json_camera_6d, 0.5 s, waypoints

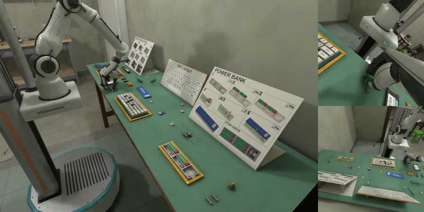R -356 -132 1318, 4 87 50, -83 31 -46, 15, tips 22 47 177, 34 83 179, 9 83 179, -14 57 94, -30 55 85. Base. Camera 557, -3 -86 -50
{"arm": {"position": [-0.356, -0.132, 1.318], "rotation": [0.555, 0.397, -0.731, -0.831, 0.306, -0.465], "gripper": 0.015, "thumb": [0.022, 0.047, 0.177], "index": [0.034, 0.083, 0.179], "middle": [0.009, 0.083, 0.179], "ring": [-0.014, 0.057, 0.094], "little": [-0.030, 0.055, 0.085]}, "base": [0.000, 0.000, 0.000]}

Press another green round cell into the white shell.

{"arm": {"position": [-0.356, -0.131, 1.319], "rotation": [0.555, 0.396, -0.732, -0.831, 0.308, -0.464], "gripper": 0.000, "thumb": [0.022, 0.060, 0.173], "index": [0.033, 0.077, 0.176], "middle": [0.008, 0.076, 0.175], "ring": [-0.014, 0.057, 0.088], "little": [-0.029, 0.056, 0.079]}, "base": [0.000, 0.000, 0.001]}
